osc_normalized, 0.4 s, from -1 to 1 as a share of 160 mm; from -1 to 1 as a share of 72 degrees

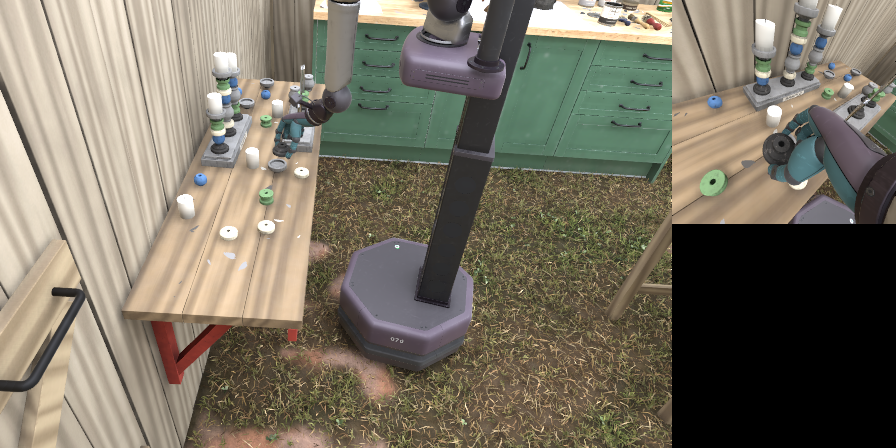R 439 239 907, 27 31 -91, 75 -66 0, 34, tips 15 12 124, 15 77 125, 6 45 62, -10 42 56, -22 41 51. Base. Camera 32 1362 1625, 16 -75 -64, -97 -25 6

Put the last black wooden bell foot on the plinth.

[-0.024, -0.507, 0.244, 0.000, 0.000, 0.000, 0.61, 0.000, 0.000, 0.000, 0.000, 0.000, 0.000, 0.000, 0.000, 0.000, 0.000, 0.000, 0.000, 0.000, 0.000, 0.000, 0.000, 0.000, 0.000]
